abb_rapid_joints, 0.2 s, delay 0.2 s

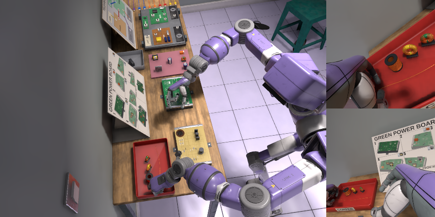R joints 134 77 -107 113 -91 24 -116, 558 -209 166, 13 75 -64, 98 -18 0, 25, tips 15 19 124, 15 74 125, 6 43 74, -10 40 66. L joints 122 27 -107 76 -123 57 -112, 682 121 18, 0 5 -100, -100 -7 0, 6, tips 18 -32 106, 18 -62 108, 6 -44 73, -10 -40 66. Torso joints 339. Base. Camera 625 542 1197, 0 -59 -81, -99 12 -8
T_ROB_R: MoveAbsJ [134.0,77.1,-107.3,113.2,-90.9,24.5,-115.8], vmax, fine, tool0;
T_ROB_R: g_MoveTo 24.7;
T_ROB_R: Set_thumb [14.9,19.3,124.5];
T_ROB_R: Set_index [15.3,74.5,125.4];
T_ROB_R: Set_middle [6.3,43.4,74.0];
T_ROB_R: Set_ring [-9.8,40.3,65.6];
T_ROB_L: MoveAbsJ [122.3,26.6,-107.0,76.1,-123.2,57.0,-111.8], vmax, fine, tool0;
T_ROB_L: g_MoveTo 6.0;
T_ROB_L: Set_thumb [17.7,-32.0,106.0];
T_ROB_L: Set_index [18.1,-62.4,107.7];
T_ROB_L: Set_middle [6.2,-43.7,73.5];
T_ROB_L: Set_ring [-10.3,-40.5,65.7];
Set_torso [338.8];
Set_base [0.0,0.0,0.0];

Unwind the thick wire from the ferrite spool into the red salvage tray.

T_ROB_R: MoveAbsJ [134.0,77.1,-107.3,113.3,-90.9,24.5,-115.7], vmax, fine, tool0;
T_ROB_R: g_MoveTo 24.8;
T_ROB_R: Set_thumb [15.6,18.8,124.5];
T_ROB_R: Set_index [15.2,73.8,125.4];
T_ROB_R: Set_middle [6.2,43.6,73.5];
T_ROB_R: Set_ring [-9.9,40.3,65.3];
T_ROB_L: MoveAbsJ [125.3,28.6,-105.0,78.5,-120.5,58.9,-112.2], vmax, fine, tool0;
T_ROB_L: g_MoveTo 9.6;
T_ROB_L: Set_thumb [17.7,-29.0,106.0];
T_ROB_L: Set_index [18.0,-64.4,107.9];
T_ROB_L: Set_middle [6.2,-43.9,73.6];
T_ROB_L: Set_ring [-10.3,-40.3,65.7];
Set_base [0.0,-0.1,0.0];
